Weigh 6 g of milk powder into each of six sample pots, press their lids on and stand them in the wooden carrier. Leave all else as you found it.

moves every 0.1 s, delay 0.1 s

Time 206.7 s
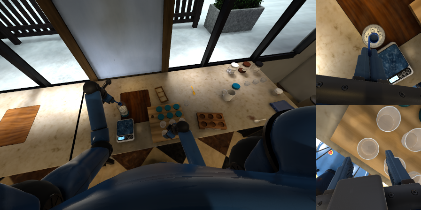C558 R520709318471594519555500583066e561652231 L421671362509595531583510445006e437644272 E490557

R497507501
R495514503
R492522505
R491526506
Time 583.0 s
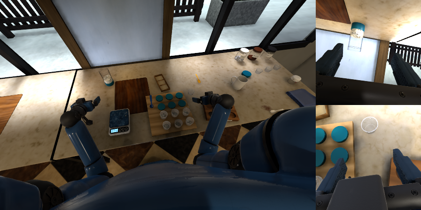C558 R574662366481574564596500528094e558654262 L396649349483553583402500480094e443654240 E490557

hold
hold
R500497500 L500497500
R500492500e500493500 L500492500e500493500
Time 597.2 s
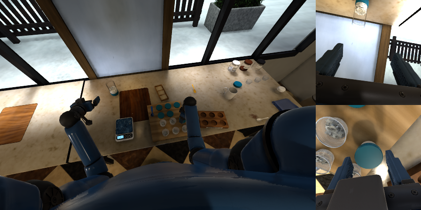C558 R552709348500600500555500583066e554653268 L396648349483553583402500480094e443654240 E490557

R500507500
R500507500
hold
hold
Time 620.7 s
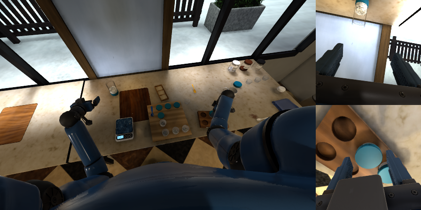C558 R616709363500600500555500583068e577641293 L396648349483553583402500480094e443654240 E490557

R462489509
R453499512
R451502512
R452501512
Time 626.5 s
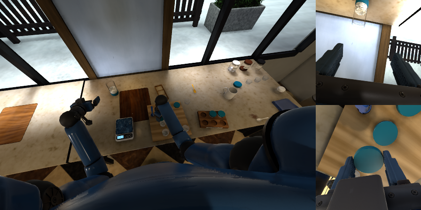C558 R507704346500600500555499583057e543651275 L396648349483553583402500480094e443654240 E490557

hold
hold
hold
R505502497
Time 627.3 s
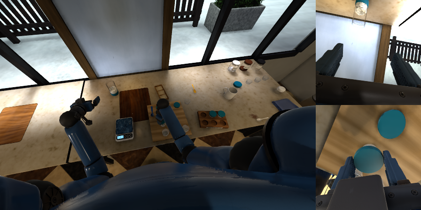C558 R510707341500600500555500583057e545652270 L396648349483553583402500480094e443654240 E490557

R503509498
R500507500
R499506500500500500510
R500503500500500500508
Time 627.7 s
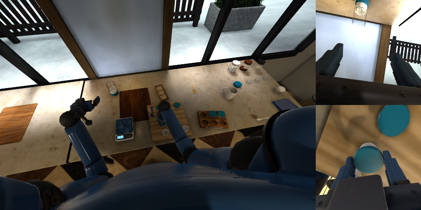C558 R512711340500600500555500583057e547653268 L396648349483553583402500480094e443654240 E490557

hold
hold
hold
hold
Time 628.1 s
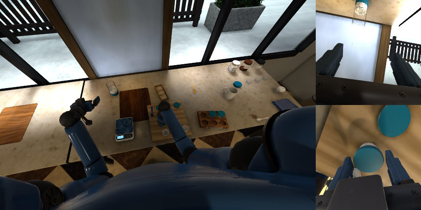C558 R512712340500600500555500583065e547653268 L396648349483553583402500480094e443654240 E490557

hold
R500496500
R500493499
R500492499
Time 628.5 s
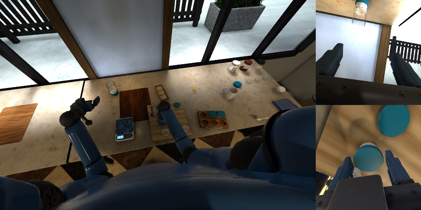C558 R512711340500600500555500583065e547653268 L396648349483553583402500480094e443654240 E490557

R500492500
hold
hold
R500500500500500500475
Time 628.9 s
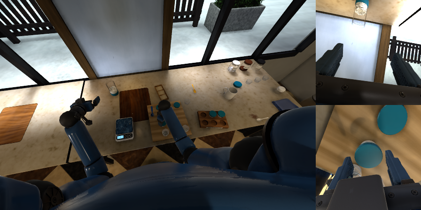C558 R512708340500600500555500583065e547653268 L396648349483553583402500480094e443654240 E490557

hold
hold
hold
hold
hold
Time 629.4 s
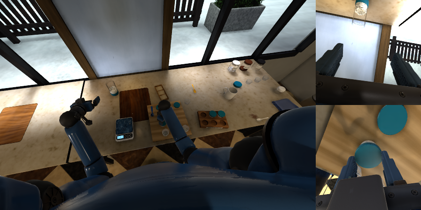C558 R512708340500600500555500583043e547653268 L396648349483553583402500480094e443654240 E490557

hold
R500503500
R500507500
R500508499
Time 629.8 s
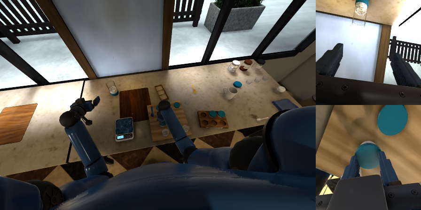C558 R512710340500600500555500583040e547653268 L396648349483553583402500480094e443654240 E490557

R500508500
R500511499
R500513499
R500513500
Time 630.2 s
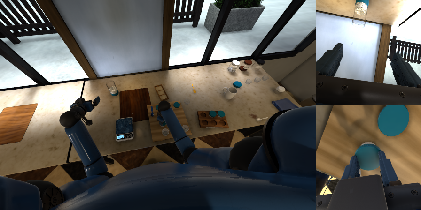C558 R512711341500600501555499583040e546653269 L396648349483553583402500480094e443654241 E490557

hold
hold
R501508499
R501504499
R501500499
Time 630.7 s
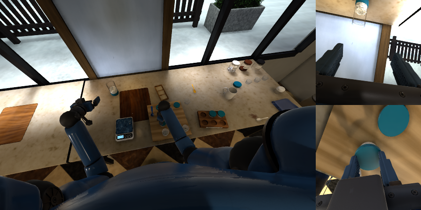C558 R511711341500600500555500583040e546653270 L396648349483553583402500480094e443654241 E490557

R500496499500500500526
R500496499
hold
hold
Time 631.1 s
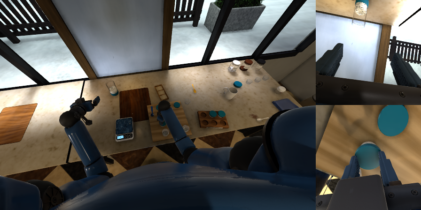C558 R512709340500600500555500583045e547653268 L396648349483553583402500480094e443654239 E490557

R500499500
hold
hold
R500503500
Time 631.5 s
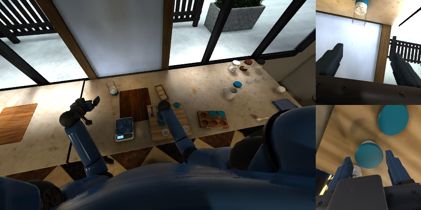C558 R512709340500600500555500583066e547653268 L396648349483553583402500480094e443654240 E490557

R500506500
R500507500
R500506500
R500504500
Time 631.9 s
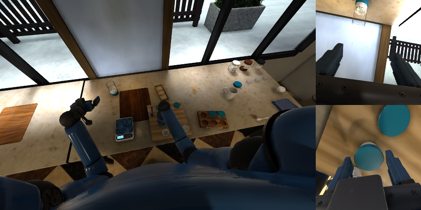C558 R512711340500600500555500583066e547653268 L396648349483553583402500480094e443654240 E490557

hold
hold
R500500500500500500460
R500500500500500500460
R500500500500500500460
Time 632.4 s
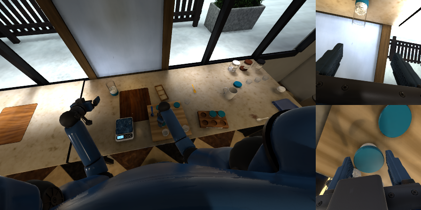C558 R512713340500600500555500583066e547653268 L396648349483553583402500480094e443654240 E490557

R500500500500500500460
R500500500500500500490
R500500500500500500490
R501500500500500500490
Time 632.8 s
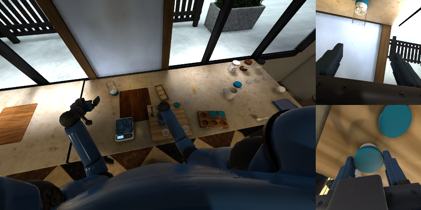C558 R512713340500600500555500583057e547653268 L396648349483553583402500480094e443654240 E490557

hold
hold
hold
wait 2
R500493500
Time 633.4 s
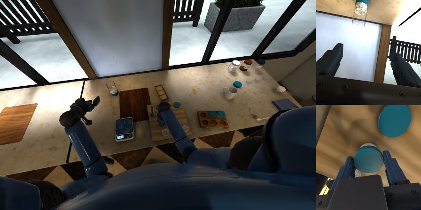C558 R512713340500600500555500583057e547653268 L396648349483553583402500480094e443654240 E490557

R500484500
R503472500
R509464502
R525474508
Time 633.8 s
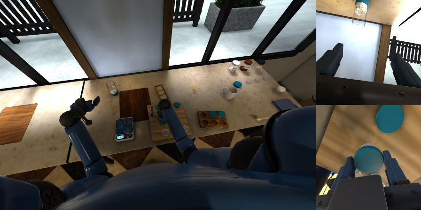C558 R513704340500600500555500583057e547653268 L396648349483553583402500480094e443654240 E490557

R541490513
R548499515
R550501515
R550501515
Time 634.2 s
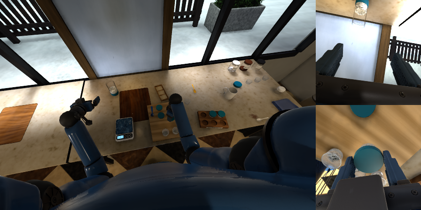C558 R528699345500600500555500583057e550653269 L396648349483553583402500480094e443654240 E490557

R549501515
R549500516
R549500516
R549501515
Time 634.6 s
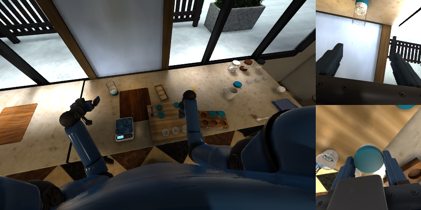C558 R552699353500600500555500583057e554652274 L396648349483553583402500480094e443654240 E490557

R549501515
R549500515
R549500515
R547500515
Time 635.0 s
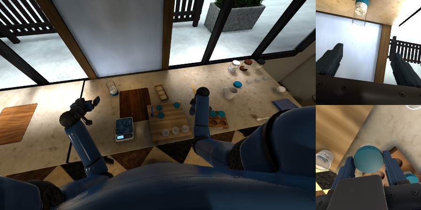C558 R574700360500600500555500583057e559650281 L396648349483553583402500480094e443654240 E490557

R544500514
R533500510
R521500506
R510499503
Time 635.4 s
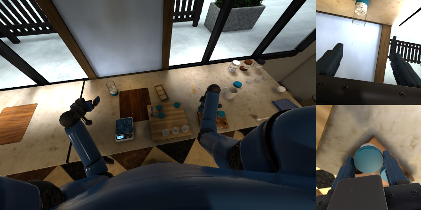C558 R590700366500600500555500583057e566646289 L396648349483553583402500480094e443654240 E490557

hold
hold
hold
hold
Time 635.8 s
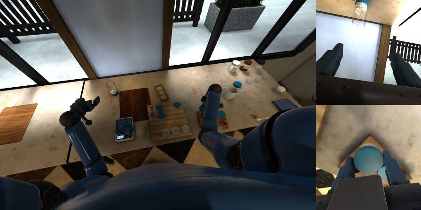C558 R592700367500600500555500583057e567645291 L396648349483553583402500480094e443654240 E490557

R505502496
R511504493
R514509491
R513515490
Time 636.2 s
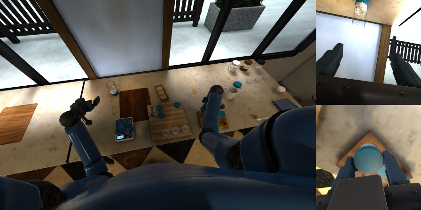C558 R595701365500600500555500583057e568645289 L396648349483553583402500480094e443654240 E490557

R508520493
R503520498
R500516500
R500512500
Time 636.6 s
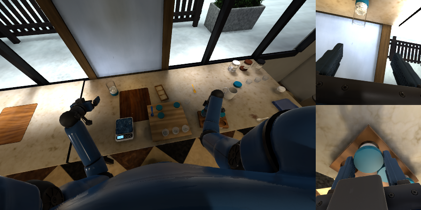C558 R598710363500600500555500583057e569646288 L396648349483553583402500480094e443654240 E490557

R500510500
R500508500
R500505499
hold
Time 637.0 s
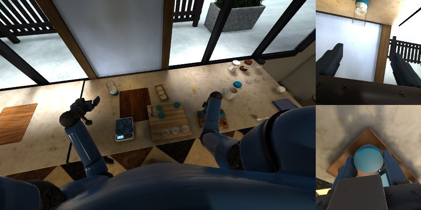C558 R598714363500600500555500583057e569645289 L396648349483553583402500480094e443654240 E490557

hold
R500501500500500501511
hold
hold
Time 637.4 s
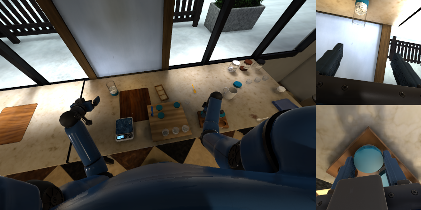C558 R598714363500600500555500583057e569645289 L396648349483553583402500480094e443654240 E490557

hold
R500499500
R499493500
R499485500
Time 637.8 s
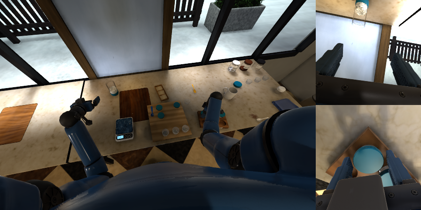C558 R598714362499600500555500583068e569645288 L396648349483553583402500480094e443654240 E490557

R494476502
R486472506
R473482513
R462495519
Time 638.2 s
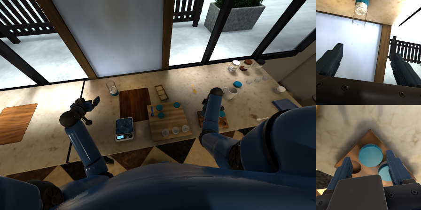C558 R594704365500600501555500583068e568646288 L396648349483553583402500480094e443654240 E490557

R456502521
R456502521
R456502521500500500500
R456502520
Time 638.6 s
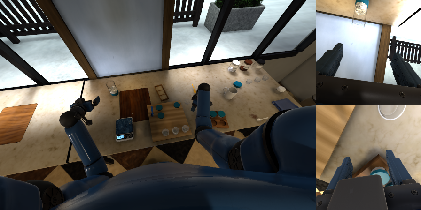C558 R577704372500600500555500583068e562644293 L396648349483553583402500480094e443654240 E490557

R456501520
R457502520
R458502520
R461501519
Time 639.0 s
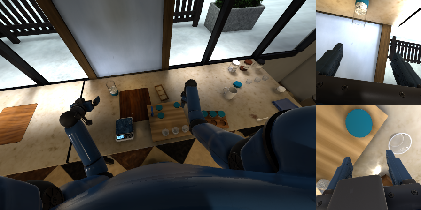C558 R555705382500600500555500583068e555640301 L396648349483553583402500480094e443654240 E490557

R471501514
R482500508
R492500503
hold
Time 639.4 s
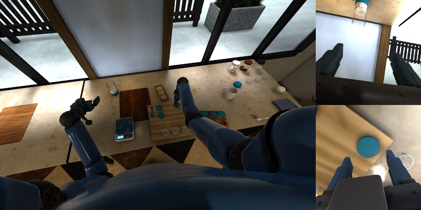C558 R543706387500600500555500583068e550635308 L396648349483553583402500480094e443654240 E490557

hold
hold
R500507500
R500515500
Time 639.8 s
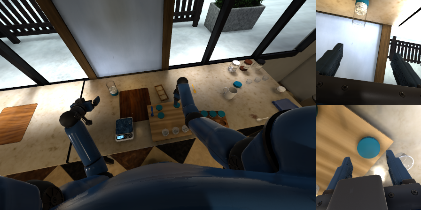C558 R543706387500600500555500583068e550635308 L396648349483553583402500480094e443654240 E490557

R501523500
R501527500
R500524499
R500518499
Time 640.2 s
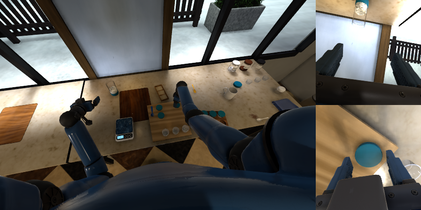C558 R544717387500600500555500583068e550633311 L396648349483553583402500480094e443654240 E490557

R500509500
hold
hold
R500499500500500500460
R500500500500500500460
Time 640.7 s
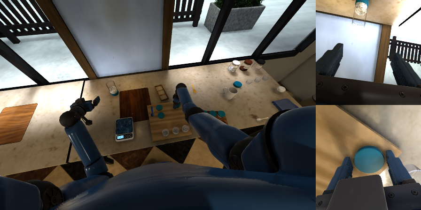C558 R544720387500600500555500583068e550631313 L396648349483553583402500480094e443654240 E490557

R500500500500500500460
R500500500500500500460
R500499500500500500490
R500499500500500500490
R500500499500500500490
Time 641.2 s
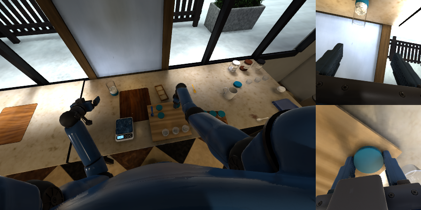C558 R543720387500600500555500583057e550630313 L396648349483553583402500480094e443654240 E490557

hold
hold
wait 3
R500491500
R500480500
